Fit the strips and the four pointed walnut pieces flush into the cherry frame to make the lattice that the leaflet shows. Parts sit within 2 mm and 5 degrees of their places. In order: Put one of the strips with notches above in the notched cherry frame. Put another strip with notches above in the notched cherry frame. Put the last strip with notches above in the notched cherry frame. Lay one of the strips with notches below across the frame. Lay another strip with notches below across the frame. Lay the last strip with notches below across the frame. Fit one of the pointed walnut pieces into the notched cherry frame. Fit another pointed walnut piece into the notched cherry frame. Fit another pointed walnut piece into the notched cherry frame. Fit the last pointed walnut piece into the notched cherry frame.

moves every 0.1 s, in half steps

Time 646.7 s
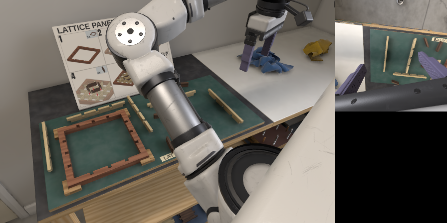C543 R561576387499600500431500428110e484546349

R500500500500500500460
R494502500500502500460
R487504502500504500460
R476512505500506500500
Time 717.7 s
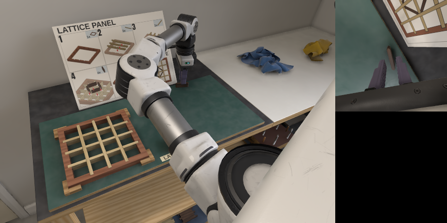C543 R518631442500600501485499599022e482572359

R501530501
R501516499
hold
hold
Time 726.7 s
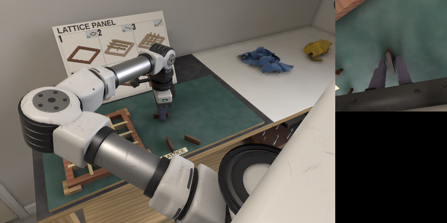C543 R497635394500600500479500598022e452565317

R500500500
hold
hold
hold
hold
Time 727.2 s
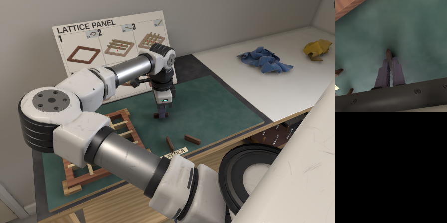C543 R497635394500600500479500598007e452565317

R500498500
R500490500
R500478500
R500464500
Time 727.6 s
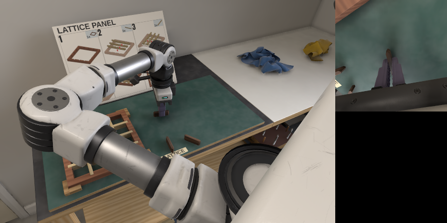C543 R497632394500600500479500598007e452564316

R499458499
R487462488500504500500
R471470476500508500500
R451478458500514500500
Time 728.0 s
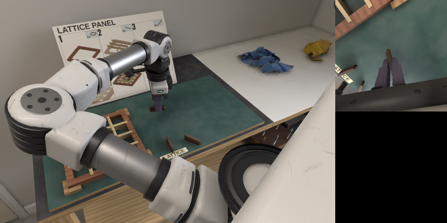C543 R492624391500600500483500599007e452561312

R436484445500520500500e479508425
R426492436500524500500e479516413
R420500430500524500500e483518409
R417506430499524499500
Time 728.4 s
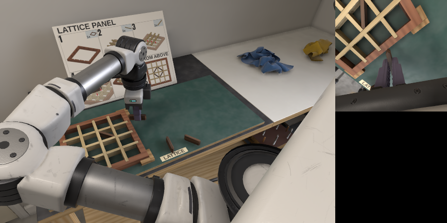C543 R476623377500600501501499600007e447563293

R419510429497526500500
R419516429499526501500
R419516429500524500500
R425516434500522500500
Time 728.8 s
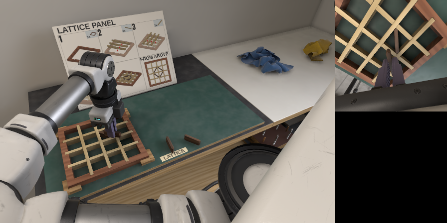C543 R458626361500600500519500598007e447568273

R432516441500522500500
R448512456499516501500
R465508471499510501500
R482504487
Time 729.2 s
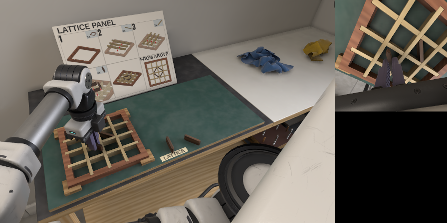C543 R448629353500600500530500595007e448571263

R494502495500502500500
hold
hold
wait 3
R500504500
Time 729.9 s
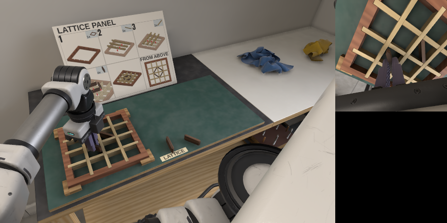C543 R448629353500600500530500595007e449571262

R500508500500502500500e497512500
R500508500
R500508500
R500512500
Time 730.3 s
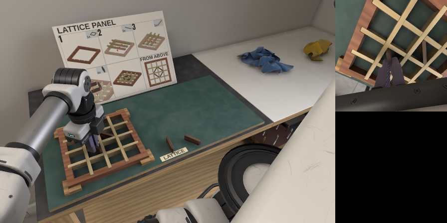C543 R448630353500600500531500595007e448573262

R500514500
R499516501
R500516500
R500516500
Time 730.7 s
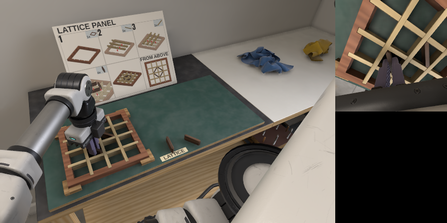C543 R448633353500600500531500595007e448575262

R500514500
R500510500
hold
hold
R500502500500500500510
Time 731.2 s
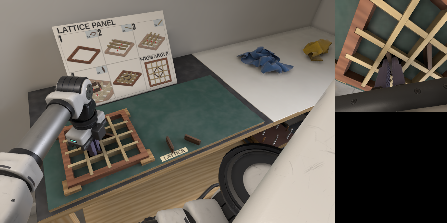C543 R448635353500600500531500595007e448576262

R500502500500500500507
hold
hold
R500490500
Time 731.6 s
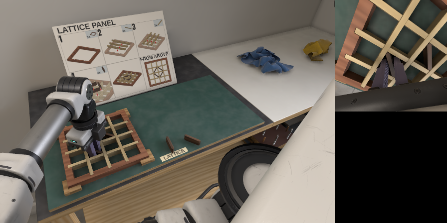C543 R448636353500600500531500595014e448576262

R500470500
R509458502500500500508
R526460504500502500500
R549468509500504500500
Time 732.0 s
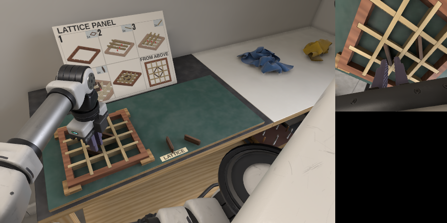C543 R452627353500600500532500595021e448572263

R571472514500506500500
R590478517500506500500
R601484519500506500500
R604492519499508499500
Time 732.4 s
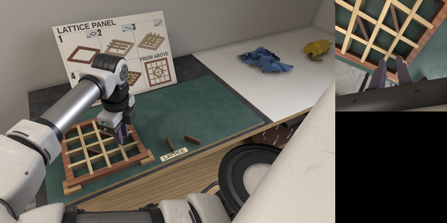C543 R472623357499600500536500593022e448567268

R604498519501508499500
R607504519501508499500e494492560
R607508519499508499500e495492574
R606510520499508499500
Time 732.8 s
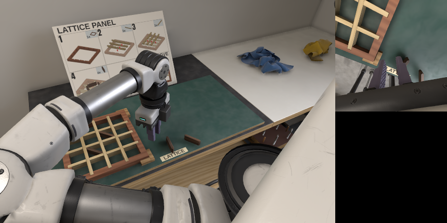C543 R495624361499600499542501591022e447564282

R606512520501508499500
R603512518501506499500
R596512517500506500500
R579510515500506500500
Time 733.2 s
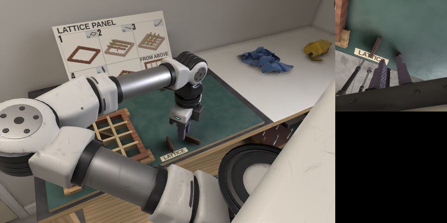C543 R516627364499600500547501588022e450560301

R557506511
R533502506500502497500
hold
hold
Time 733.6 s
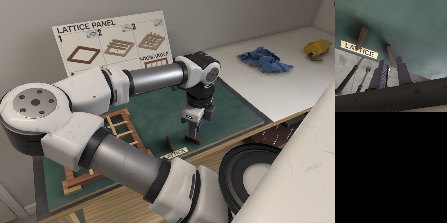C543 R522628365500600500548500588022e452559310

R499500501500500500500
hold
hold
hold
R499518499501500501500
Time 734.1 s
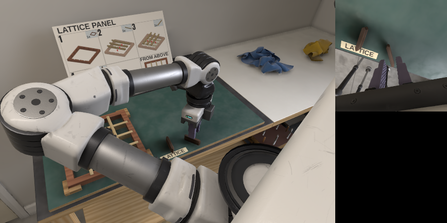C543 R522628366500600500548500588022e452559310

R499536499
R499538499
R500530500e498518509
R500518500
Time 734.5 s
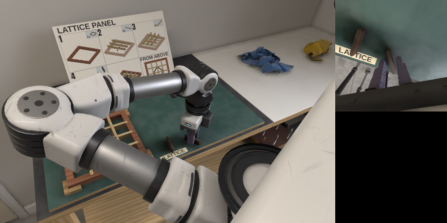C543 R522635365499600500548500588022e451562311

hold
hold
R500498500500500500478
hold
hold
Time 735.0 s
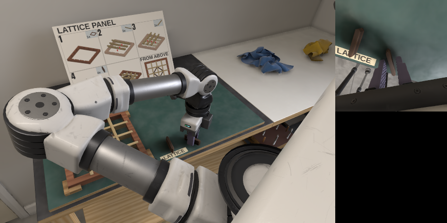C543 R522636365500600500548500588022e451562311

hold
hold
hold
hold
R500490500
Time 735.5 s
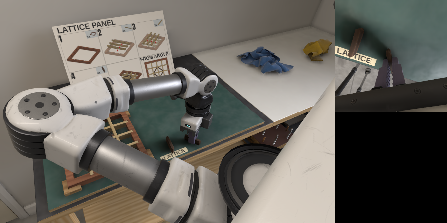C543 R522635365500600500548500588007e451562311

R500478500
R500464500
R499458499
R490464499500506500500
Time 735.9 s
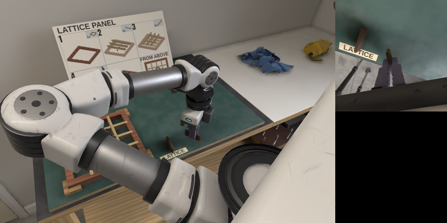C543 R522629365499600500548500588007e451559309

R480476498500514500500
R463482496500522500500
R450484495499530501500
R444488493499534501500
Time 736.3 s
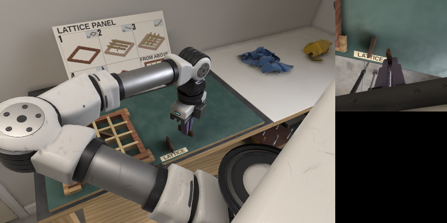C543 R514624365499600500561500579007e449561302

R440494492500538500500
R437498492500538500500
R439500493500538500500e487536455
R439502493500538500500e490536458
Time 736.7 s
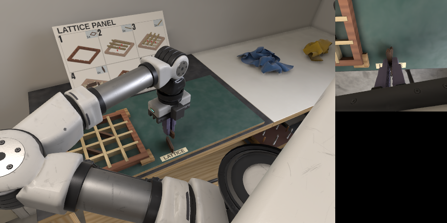C543 R501623363500600500581500559007e446567291

R439504493499538501500e491530459
R439504493500538503500
R440506492500540500500
R439508490500540500500
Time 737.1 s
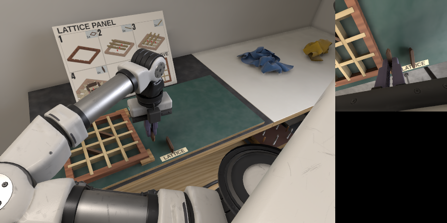C543 R488624362500600500595500533007e445574282

R439510493500538500500
R439510493500538500500
R440510492499538501500
R440510492500538503500
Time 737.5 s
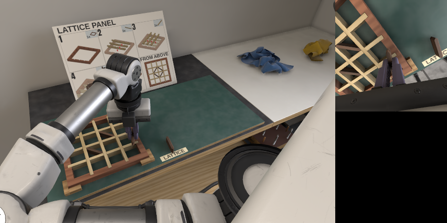C543 R475626360500600500600500504007e445579275

R440510492500538500500
R442510493500536500500
R449510494500534500500
R462508495500526500500
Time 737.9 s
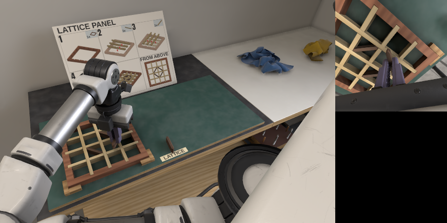C543 R462628358500600500597500477007e445583271

R474504496500516500500
R487502499
R497500500
hold
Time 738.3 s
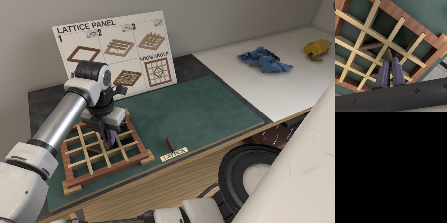C543 R459629358500600500595500470007e445584269

hold
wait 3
R500504500500502500500
R500508500500504500500
R500508500
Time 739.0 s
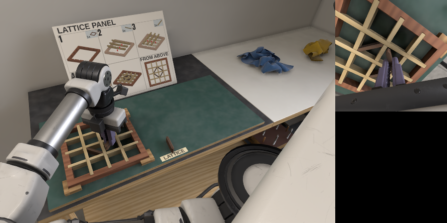C543 R459629358500600500595500469007e445584269

R500508500
R500512500
R497514500
R497516500
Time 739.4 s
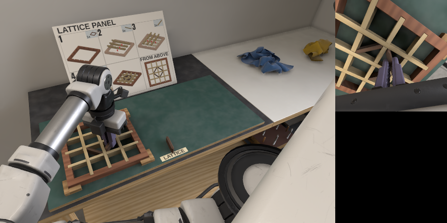C543 R459632358500600500595500469007e445585269

R500518500
R501516499
R500514500
R500508500
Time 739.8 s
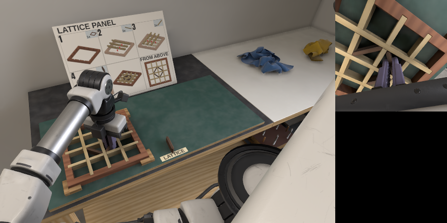C543 R459635358500600500595500469007e445587269

hold
hold
R500504500500500500510
R500504500500500500507
hold
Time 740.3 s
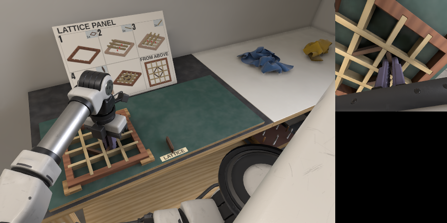C543 R459635358500600500595500469011e445587269

hold
R500488500
R501468501
R507460501500498500508e500482508
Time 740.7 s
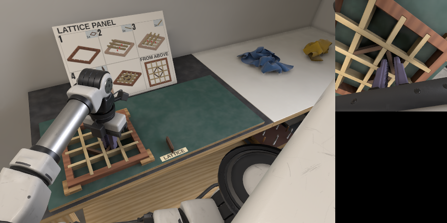C543 R459633358500600500595500469014e445586269

R518466501500492500500e499488507
R533472503500484500500
R553478505500478500500
R567484504500472500500
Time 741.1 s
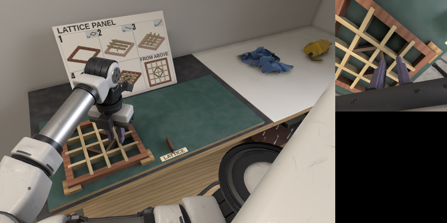C543 R466626358500600500598500479022e445582272

R572490504500468500500
R577496505500468500500
R575502506500468500500
R575504506500468500500
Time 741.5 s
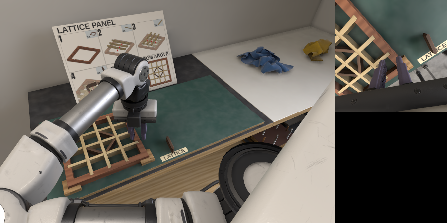C543 R482625359499600500600501503022e444578278

R577506505500466500500
R574508505500468500500
R568510505500470497500
R557508503500476497500
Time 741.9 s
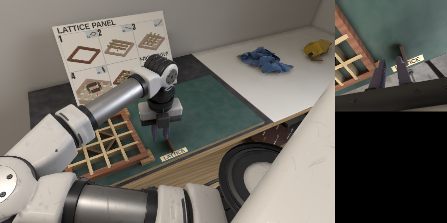C543 R498627360499600500596501527022e444574288

R541504502501482499500
R523502502500490500500
R510502501500496500500
hold
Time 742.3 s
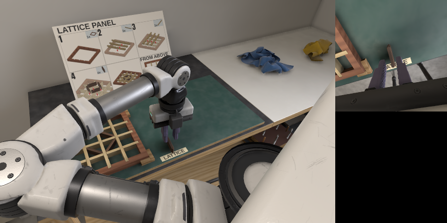C543 R504628360499600500594501535022e445572292

hold
hold
hold
R499518501
R499534499
